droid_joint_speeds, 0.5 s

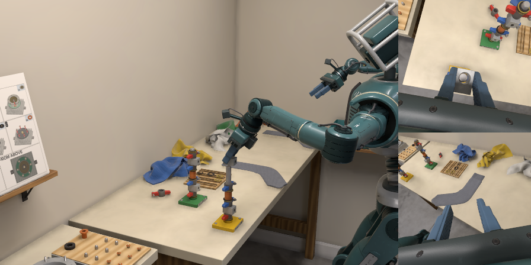R joints 67 118 -59 132 -46 42 -36, 358 -331 1147, 63 53 -57, 64 -76 -1, 43. L joints 95 86 -86 115 -101 71 30, 465 405 1066, 51 -1 -86, -2 -100 0, 27. Torso joints 422. Base. Camera -114 1796 1605, 42 -86 -29, -90 -44 0

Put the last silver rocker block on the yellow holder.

[0.00, 0.00, 0.00, 0.00, 0.00, 0.00, 0.00, 0.61, -0.03, 0.01, -0.02, 0.01, -0.03, -0.04, 0.01, 0.79, 0.000, 0.000, 0.000, 0.000]
